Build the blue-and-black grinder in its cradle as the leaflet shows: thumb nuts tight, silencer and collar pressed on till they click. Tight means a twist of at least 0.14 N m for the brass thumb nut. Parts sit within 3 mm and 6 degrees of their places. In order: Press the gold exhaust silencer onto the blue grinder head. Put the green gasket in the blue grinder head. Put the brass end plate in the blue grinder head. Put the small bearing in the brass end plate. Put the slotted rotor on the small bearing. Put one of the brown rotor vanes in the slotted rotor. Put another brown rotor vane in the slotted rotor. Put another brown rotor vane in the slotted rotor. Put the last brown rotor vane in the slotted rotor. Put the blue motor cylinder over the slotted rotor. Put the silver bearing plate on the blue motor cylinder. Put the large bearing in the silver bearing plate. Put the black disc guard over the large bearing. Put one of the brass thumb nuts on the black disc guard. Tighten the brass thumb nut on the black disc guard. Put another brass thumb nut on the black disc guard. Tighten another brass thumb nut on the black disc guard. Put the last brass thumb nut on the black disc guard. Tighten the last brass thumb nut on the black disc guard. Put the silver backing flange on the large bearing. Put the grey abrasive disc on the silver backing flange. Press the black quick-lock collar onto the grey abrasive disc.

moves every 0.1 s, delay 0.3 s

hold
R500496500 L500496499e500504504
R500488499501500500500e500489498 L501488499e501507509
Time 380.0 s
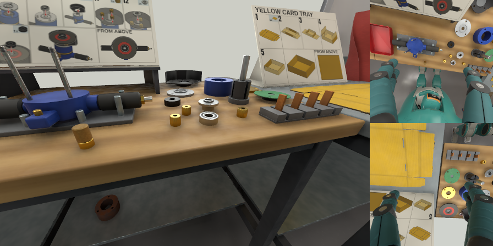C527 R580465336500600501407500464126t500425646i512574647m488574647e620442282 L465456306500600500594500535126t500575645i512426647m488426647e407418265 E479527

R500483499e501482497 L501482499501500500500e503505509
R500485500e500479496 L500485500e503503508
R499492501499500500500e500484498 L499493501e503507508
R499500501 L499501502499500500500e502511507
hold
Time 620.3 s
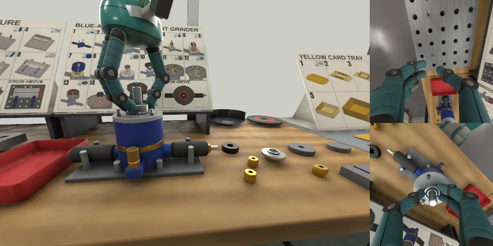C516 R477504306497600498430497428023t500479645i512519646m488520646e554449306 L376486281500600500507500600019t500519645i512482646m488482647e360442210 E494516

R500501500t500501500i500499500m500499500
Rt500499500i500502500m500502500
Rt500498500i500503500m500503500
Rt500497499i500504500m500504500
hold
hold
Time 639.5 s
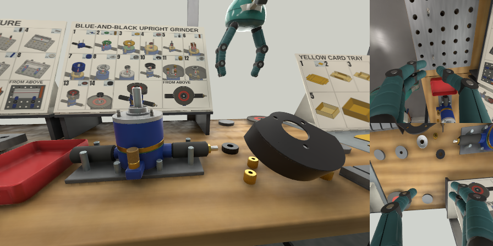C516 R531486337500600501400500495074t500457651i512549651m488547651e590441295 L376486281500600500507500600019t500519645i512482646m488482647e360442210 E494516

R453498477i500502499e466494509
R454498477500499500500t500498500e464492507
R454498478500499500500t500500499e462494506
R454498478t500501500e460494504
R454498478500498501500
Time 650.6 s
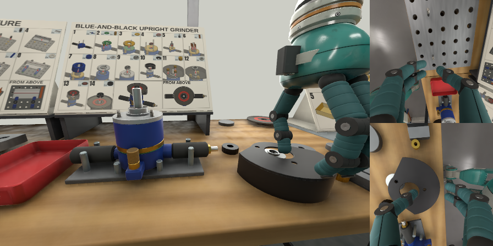C516 R538520289500599486502486401054t500464646i512535646m488535646e609447283 L376486281500600500507500600019t500519645i512482646m488482647e360442210 E494516

R500511498
R500509498
R500505499
hold
hold
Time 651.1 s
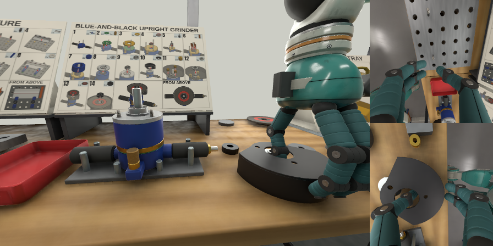C516 R538527289500599486503486401054t500464646i512535646m488535646e609451285 L376486281500600500507500600019t500519645i512482646m488482647e360442210 E494516

R500500499t500504500i500496501m500496501
Rt500511500i500489501m500489501
Rt500504499i500498500m500497500
Rt500503500i500498500m500497500
Rt500501500i500499500m500498500
Rt500505499i500495499m500495499
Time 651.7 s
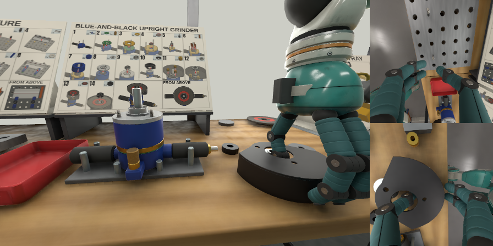C516 R538528289500599486503486401051t500465646i512534647m488533647e609452285 L376486281500600500507500600019t500519645i512482646m488482647e360442210 E494516

Rt500503500i500497500m500496500
Rm500498500
R500500500t500503499i500498499m500496499
Rt500506498i500495499m500494498
Rt500507498i500494499m500493498
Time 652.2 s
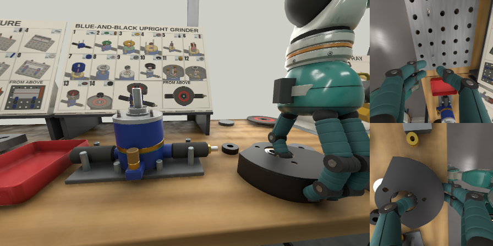C516 R538528289500599486503486401036t500474645i512527647m488527647e609452285 L376486281500600500507500600019t500519645i512482646m488482647e360442210 E494516

Rt500507499i500494499m500492498
R500499500i500494499
R500496500m500492498e499495500
R500493500e499494498
R500489500e501493497
R500488500t500504499i500495499m500494499
R499484501i500496499
R500486500t500503499m500495499
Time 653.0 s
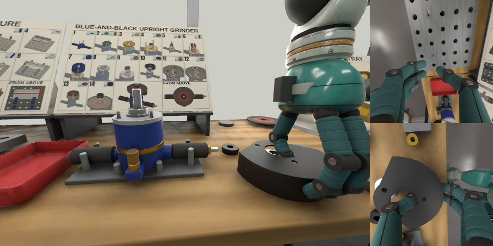C516 R538527288500599486503486401031t500477645i512525646m488525646e608450284 L376487281500600500507500600019t500519645i512482646m488482647e360442210 E494516

R500491500
Rt500503499i500497499
R500499500
hold
hold
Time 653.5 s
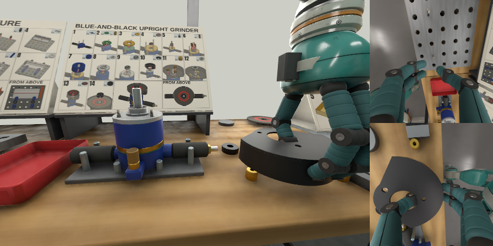C516 R538521288500599486503486401032t500476645i512525646m488525647e609447283 L376486281500600500507500600019t500519645i512482646m488482647e360442210 E494516

Rt500505499i500496499
R500498501500501500500
R500494508498506503500
R500491516496512505500t500504499
R500494523497518503500
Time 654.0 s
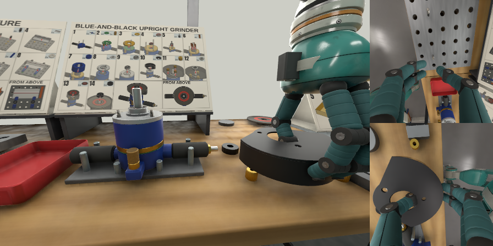C516 R538521288500599486503486401032t500476645i512525646m488525647e609447283 L376486281500600500507500600019t500519645i512482646m488482647e360442210 E494516

R499497527499523501500
R498499529500525500500t500503499
R499499529500525500500e498497501
R499499528501525500500i500497499
R499499528501525500500t500504499i500496499
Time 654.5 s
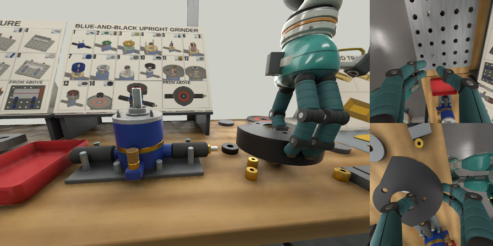C516 R538519296492598483482481403032t500476645i512525646m488525647e611448281 L376486281500600500507500600019t500519645i512482646m488482647e360442210 E494516

R499499528501525500500t500505499
R499499528500524499500
R499499529500524499500
R499500528501524500500
R499502526501523500500
